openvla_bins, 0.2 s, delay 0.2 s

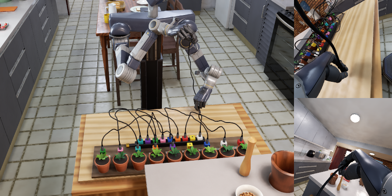R 232 -279 1463, 69 71 -11, 23 -37 -90, 0, tips 15 39 125, 23 50 125, 6 55 126, -10 43 58, -22 41 53. L 306 58 1780, 2 79 61, 69 -46 56, 0, tips 15 -36 125, 24 -49 125, 7 -54 126, -10 -41 61, -21 -40 55. Base. Camera 1125, -2 -83 -56

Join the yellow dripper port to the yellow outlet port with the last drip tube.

113 145 141 138 130 138 0 128 128 128 128 128 128 128 128 128 128 127 129 128 128 128 148 107 109 123 116 122 0 128 128 128 128 128 128 128 128 128 128 128 128 128 128 128 128 128 128
